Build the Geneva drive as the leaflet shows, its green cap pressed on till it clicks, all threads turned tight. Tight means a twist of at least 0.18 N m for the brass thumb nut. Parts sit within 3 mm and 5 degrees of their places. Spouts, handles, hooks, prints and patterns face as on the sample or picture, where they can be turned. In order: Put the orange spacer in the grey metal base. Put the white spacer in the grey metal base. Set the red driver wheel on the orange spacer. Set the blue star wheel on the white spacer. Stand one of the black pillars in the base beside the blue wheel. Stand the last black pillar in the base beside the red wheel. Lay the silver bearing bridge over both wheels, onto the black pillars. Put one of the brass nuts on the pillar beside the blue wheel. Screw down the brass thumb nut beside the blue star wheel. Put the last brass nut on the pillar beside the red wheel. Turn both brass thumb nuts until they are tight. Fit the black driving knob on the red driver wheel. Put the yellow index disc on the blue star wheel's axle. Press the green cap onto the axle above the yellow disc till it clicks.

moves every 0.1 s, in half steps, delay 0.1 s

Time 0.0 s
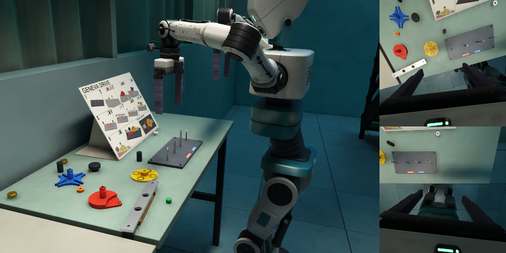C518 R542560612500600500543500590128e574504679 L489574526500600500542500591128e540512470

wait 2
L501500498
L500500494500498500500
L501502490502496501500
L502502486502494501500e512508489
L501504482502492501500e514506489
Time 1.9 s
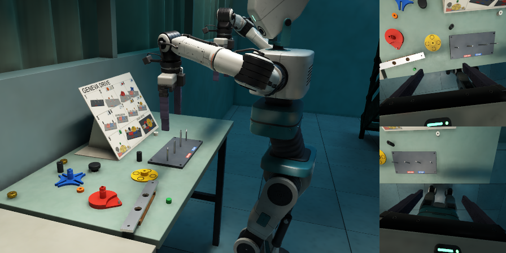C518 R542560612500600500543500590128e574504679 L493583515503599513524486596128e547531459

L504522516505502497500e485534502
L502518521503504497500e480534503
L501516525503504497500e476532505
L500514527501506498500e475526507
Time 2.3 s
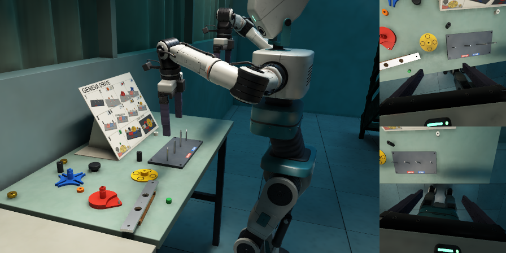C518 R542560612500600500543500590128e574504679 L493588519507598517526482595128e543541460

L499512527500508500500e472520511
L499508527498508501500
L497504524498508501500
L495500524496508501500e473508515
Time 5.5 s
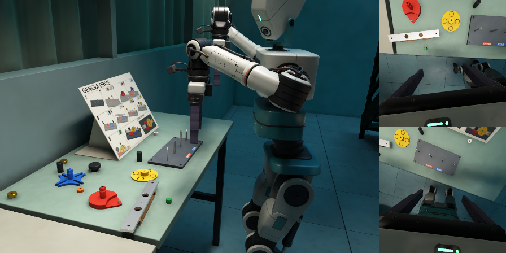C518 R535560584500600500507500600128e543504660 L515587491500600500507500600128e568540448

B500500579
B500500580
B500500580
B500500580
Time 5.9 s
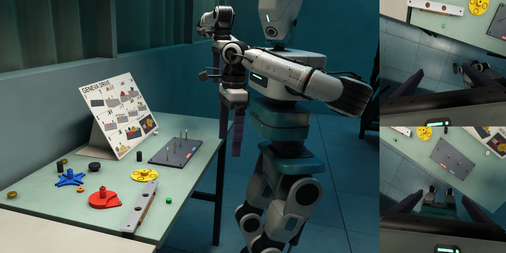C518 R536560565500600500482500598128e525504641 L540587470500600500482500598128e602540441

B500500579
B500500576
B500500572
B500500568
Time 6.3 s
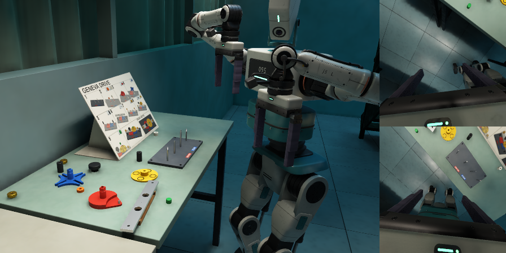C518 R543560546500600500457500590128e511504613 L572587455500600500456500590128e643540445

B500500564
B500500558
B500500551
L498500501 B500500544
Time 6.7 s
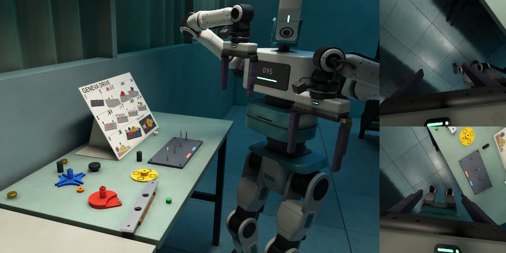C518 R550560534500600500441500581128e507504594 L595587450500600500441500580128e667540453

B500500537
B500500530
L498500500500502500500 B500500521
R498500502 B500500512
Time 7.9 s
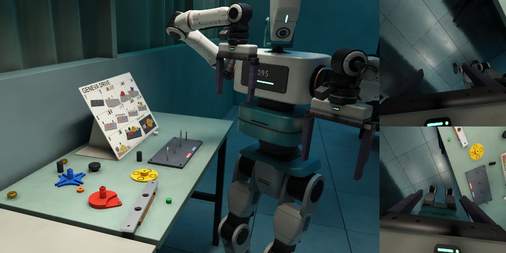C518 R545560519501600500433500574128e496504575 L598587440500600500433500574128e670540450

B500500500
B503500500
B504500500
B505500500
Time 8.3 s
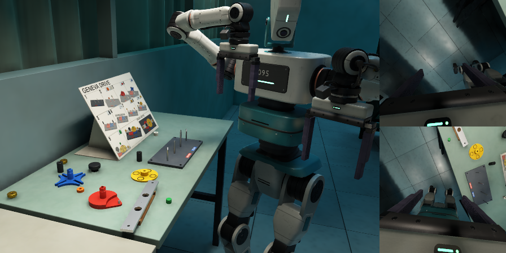C518 R545560519500600500433500574128e495504575 L598587440500600500433500574128e670540450

B506500500
B507500500
B507500500
B508500500
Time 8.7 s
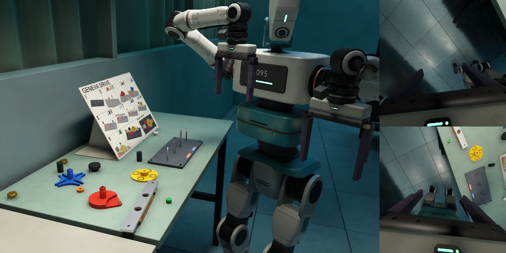C518 R543560517500600500433500574128e494504573 L596587438500600500433500574128e668540448

B508500500
B509500500
B509500500
B510500500
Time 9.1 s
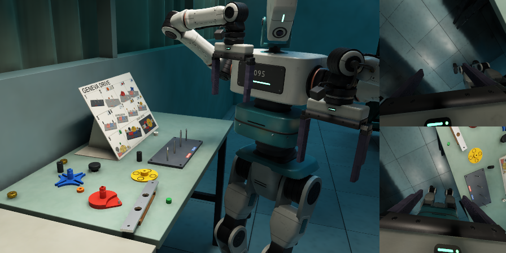C518 R540560515500600500433500574128e491504570 L593587435500600500433500574128e665540446

B510500500
B510500500
B510500500
B511500500
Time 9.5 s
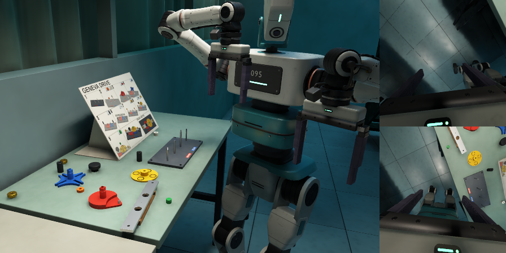C518 R537560511500600500433500574128e487504567 L589587432500600500433500574128e661540442

B511500500
B510500500
B510500500
B510500500
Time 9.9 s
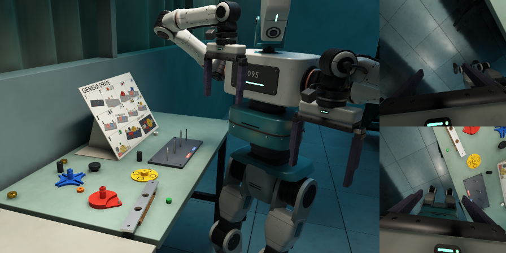C518 R533560509500600500433500574128e484504564 L586587429500600500433500574128e658540440

B510500500
B509500500
B509500500
B508500500
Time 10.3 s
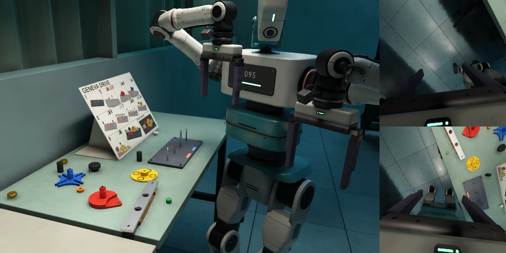C518 R530560505500600500433500574128e480504561 L583587426500600500433500574128e654540436

B508500500
B507500500
B507500501
B506500500
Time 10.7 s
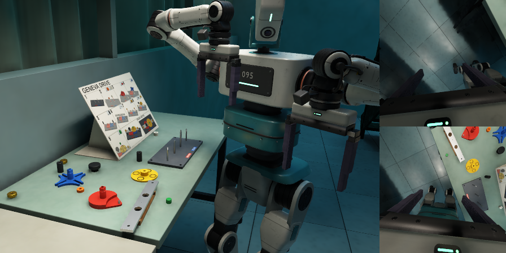C518 R528560503500600500433500574128e478504559 L581587424500600500433500574128e652540434

B505500500
B504500500
hold
B502500500
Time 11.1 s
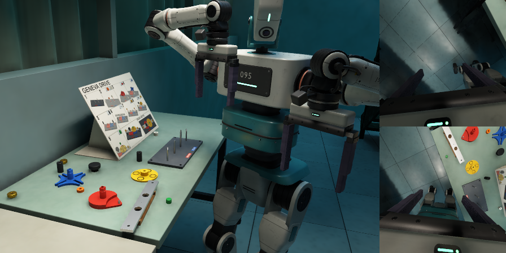C518 R526560502500600500433500574128e476504557 L579587423500600500433500574128e651540433

hold
hold
hold
hold
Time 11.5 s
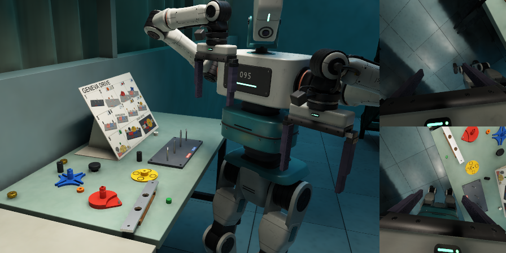C518 R526560502500600500433500574128e476504557 L579587422500600500433500574128e650540433

hold
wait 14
E496501
E477505
E446511
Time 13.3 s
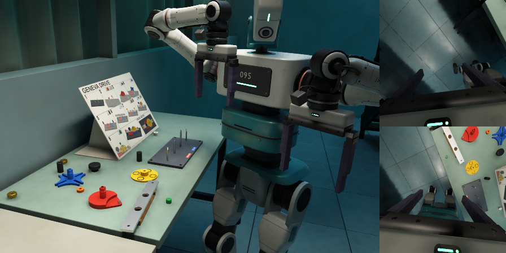C518 R526560502500600500433500574128e476504557 L579587423500600500433500574128e650540433

E412517
E389522
E382523
E394521
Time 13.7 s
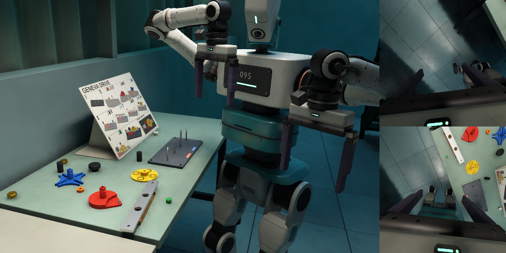C518 R526560502500600500433500574128e476504557 L579587423500600500433500574128e650540433

E423515
hold
hold
hold
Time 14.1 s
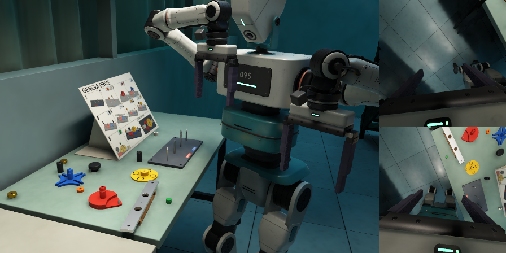C518 R526560502500600500433500574128e476504557 L579587423500600500433500574128e650540433

hold
hold
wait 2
B500500498
B500500489
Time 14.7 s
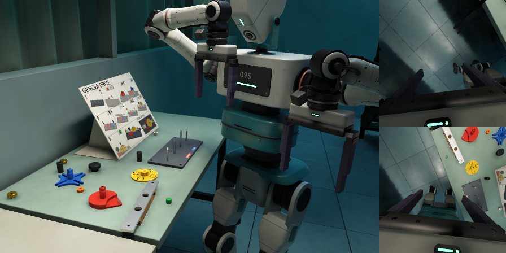C518 R526560502500600500433500574128e476504557 L579587423500600500433500574128e650540433

B500500476
L497500500 B500500463
B500500452
R499500502 B500500442
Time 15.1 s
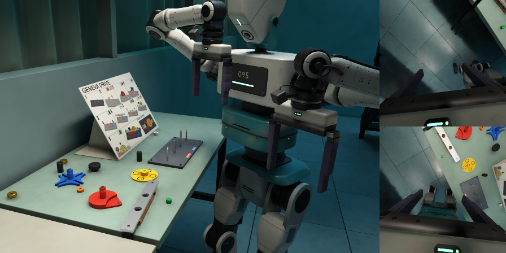C518 R521560508500600500441500581128e477504568 L565587424500600500442500581128e637540426

L499500502 B500500435
R499500502 B500500430
B500500427
B500500427
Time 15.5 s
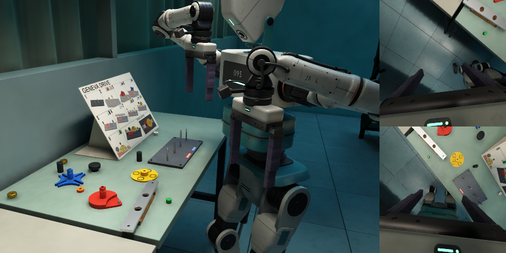C518 R512560522500600500460500592128e483504591 L537587430500600500460500592128e608540417

B500500429
B500500434
B500500442
B500500451
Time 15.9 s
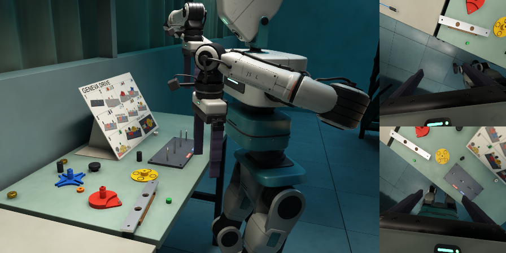C518 R508560536500600500477501597128e490504606 L515587441500600500478500597128e586540415

B500500461
B500500474
R500500498 L500500498 B500500487
L502500496 B500500493
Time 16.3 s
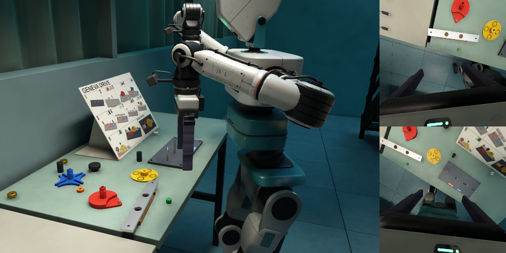C518 R506560544500600499488501599128e498504618 L504587449500600500488500599128e568540415

B501500488
B503500476
L498500504 B504500462
B505500451
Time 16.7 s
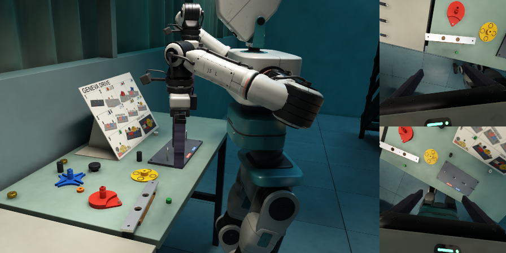C518 R505560547500600500493500600128e499504621 L498587452500600500493500600128e563540416

R500500502 L498500502 B506500442
B506499435
B507499429
B507500426
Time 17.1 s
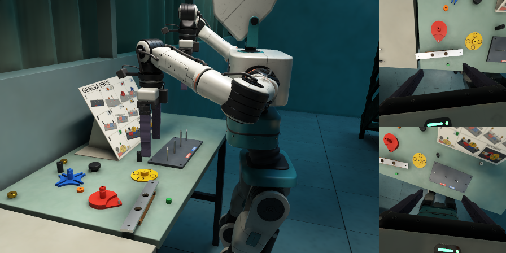C518 R503560564500600500515500599128e514504638 L475587473500600500515500599128e528540424

B507500426
L500500500 B507499428
B507499431
B507500437
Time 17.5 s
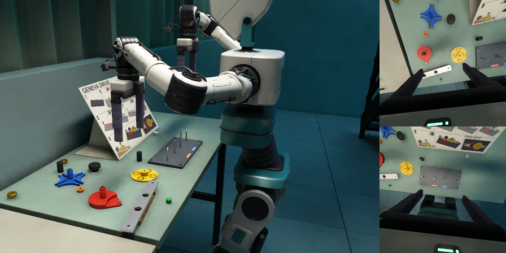C518 R504560582500600499537500593128e531504651 L456587499500600500537500593128e497540439

B506500445
L501500497 B504500454
B503500465
B502500477
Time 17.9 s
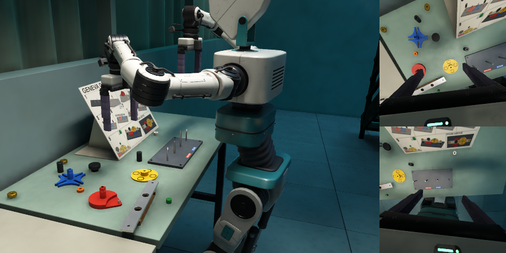C518 R506560592500600499549501587128e542504656 L448587516500600500549500587128e482540450

R499500498 L501500497 B501500490
L500500496
hold
hold
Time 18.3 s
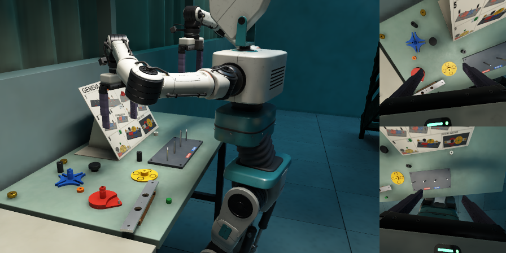C518 R507560593500600500551500586128e545504658 L447587520500600500551500586128e478540454

R500500500
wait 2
R484502512500498500497 L487498482500500500494
R469510526500496500480 L471500464500500500472
R456540536500492500500 L456528449
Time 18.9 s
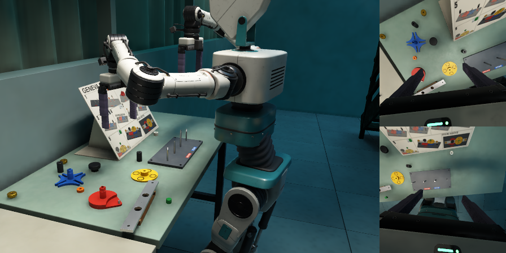C518 R505560595500600500550500586128e545506658 L445586517500600500551500586128e479541453

R448572542500490500467 L449560442500500500460
R445586544500488500500 L446576437
R445588544500488500485e484550516 L447576434500500500483
R447588543501490502500e487546513 L448576436
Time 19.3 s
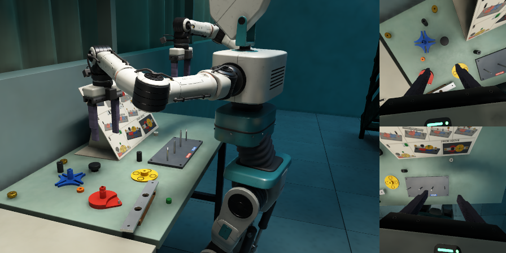C518 R494576604501600499543500590085e541517663 L434599504501600500551499586071e484544449

R447586543501490502488e486550511 L449576437499500503481
R445586544501490502500e485548506 L450576439
R445588544501490502487 L454574446
R447588543501490502500 L466564462
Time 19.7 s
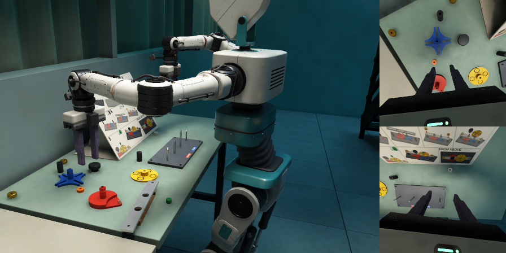C518 R483593613501600500537500593071e538525664 L424614492501600500551499586046e485546448

R448586542501490502487 L482548481
R449584540501490502500 L493526492
R453582535501490502500
R469570526
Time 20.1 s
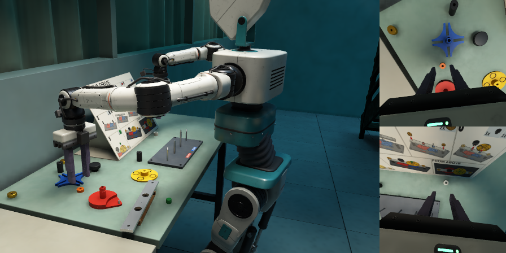C518 R470615624501600500529500596045e533540662 L419625486500600500551500586046e484547449

R482550513
R491526505
hold
hold
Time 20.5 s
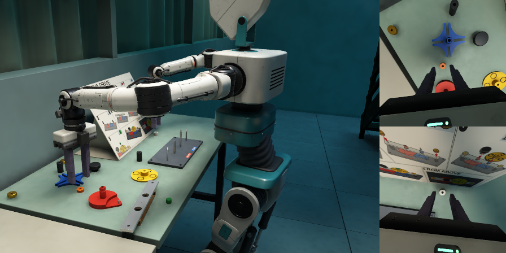C518 R467624626500600500527500596045e532544661 L419625486500600500551500586046e484547449

hold
hold
hold
R499518498 L498520501
R497538499 L498538501
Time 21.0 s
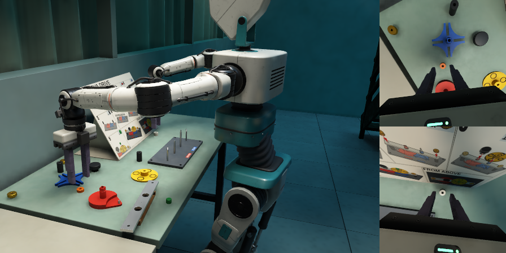C518 R467625626500600500527500596045e532545661 L419625486500600500551500586046e483547449

R497544499 L498542501
R500536500 L498536501
R501526502 L500526500
R501518502 L500518500
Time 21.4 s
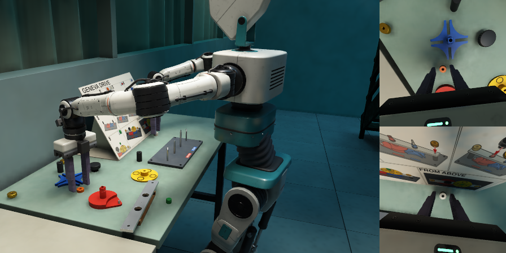C518 R466633626500600500527500596045e531549660 L419634486500600500551500586046e482548450

R500508500
hold
R500500500498500501460 L500500500500500500460
R500500500498500501460 L499500498500500500460
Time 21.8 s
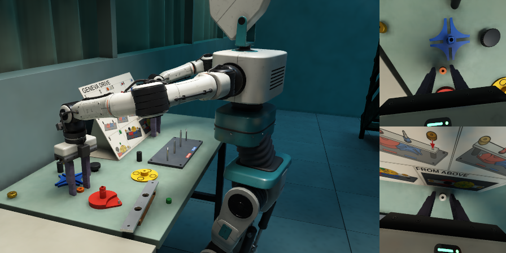C518 R466635626500600500527500596045e531550660 L419636486500600500551500586046e482548450

R500500500500500500460 L500500500500500500460
hold
R500500500500500500460 L500500500500500500460
L500500500500500500477
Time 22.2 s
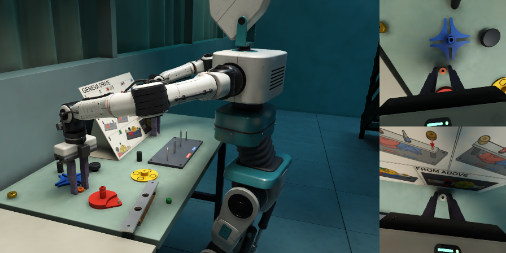C518 R466635626500600500527500596022e531550660 L419636486500600500551500586022e482548450

L500500500
hold
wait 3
L511474510
L524450525500498500500
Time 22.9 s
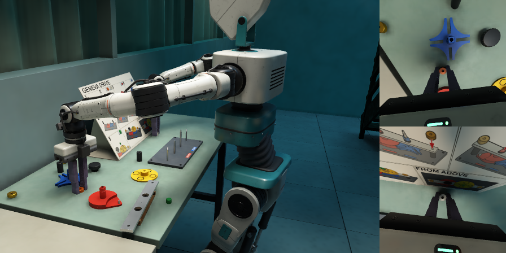C518 R466635626500600500527500596022e531550660 L419635486500600500551500586022e482548450

R500500500 L547450551500494500500
L567464574499492498500
L580478583501492497500
L581482585502492499500
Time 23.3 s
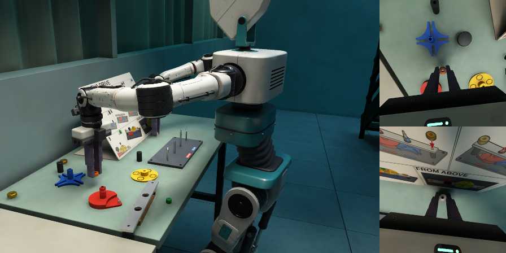C518 R466635626500600500527500596022e531550660 L433625501499600500547501588022e485547448

L581484585501492497500
L580484587501492497500
Re498500501 L582484586501492497500e469490526
L582484586502492499500e463488536
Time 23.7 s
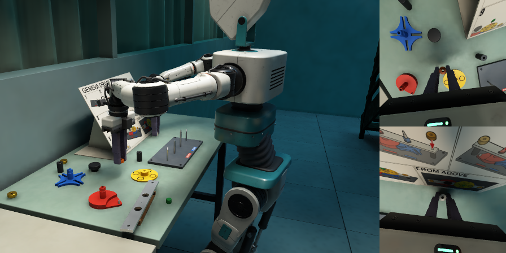C518 R466635626500600500527500596022e531550660 L449622518500600499542501591022e482547450

L579484586502492499500e456484547
L579484586501492497500e446488558
L580482587501490497500e441488570
L582484586501490497500e441486584
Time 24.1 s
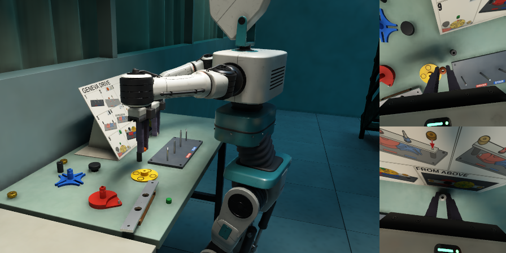C518 R466635626500600500527500596022e531550660 L468617539500600499535501594022e468543465

L581484585502492499500e444482598
L578484584502492499500e451482609
L572488578502492499500e460482610
L563494570502492499500
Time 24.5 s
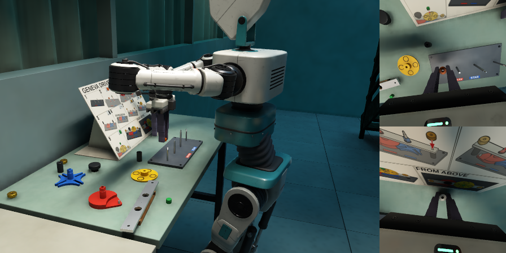C518 R466635626500600500527500596022e531550660 L484614555500600499530501595022e459540482

L545506548
L525518527
L510514513
L502506503502498499500
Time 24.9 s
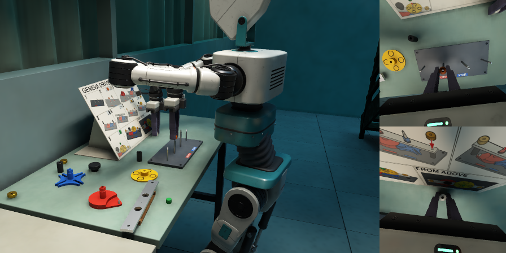C518 R466635626500600500527500596022e531550660 L492616565500600500528500596022e455540500

L500500500
hold
L500500500
L500502500
L500506500
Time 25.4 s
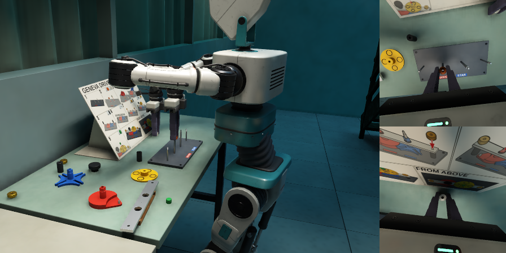C518 R466635626500600500527500596022e531550660 L492616565500600500527500596022e455540500

L500512500
L500516500
L500512500
L500504500
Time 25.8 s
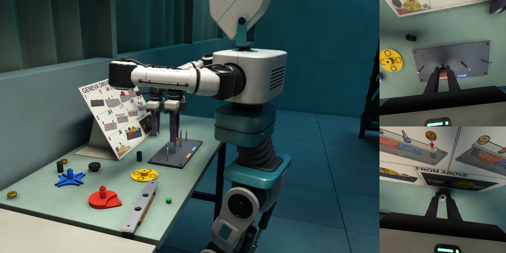C518 R466635626500600500527500596022e531550660 L492619565500600500527500596022e455541500

hold
hold
L500520500
L500540500
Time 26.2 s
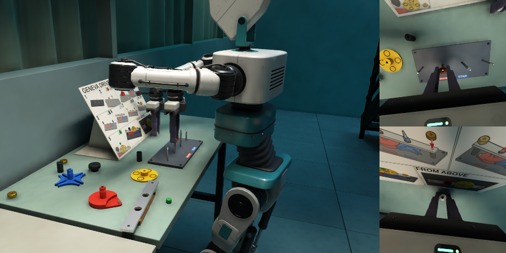C518 R466635626500600500527500596022e531550660 L492620565500600500527500596022e454542500

L500550500
L500548500
L500538500
L500526500
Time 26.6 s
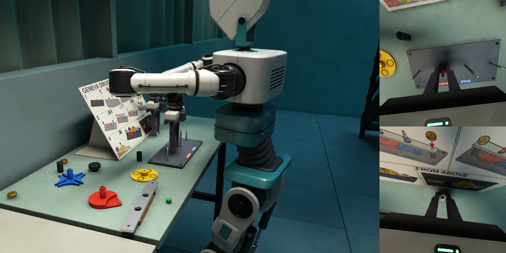C518 R466635626500600500527500596022e531550660 L492631565500600500527500596022e454548501

L500514500
hold
hold
L500500500500500500513
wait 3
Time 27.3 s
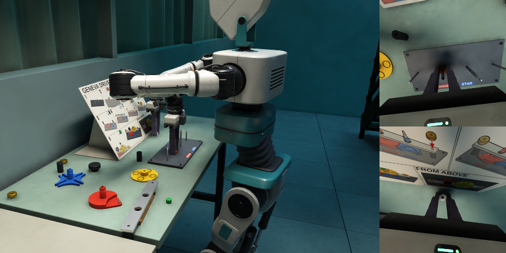C518 R466635626500600500527500596022e531550660 L492633565500600500527500596022e454550502

hold
hold
R502496499 L500492500
R507472489 L500460500e499472498
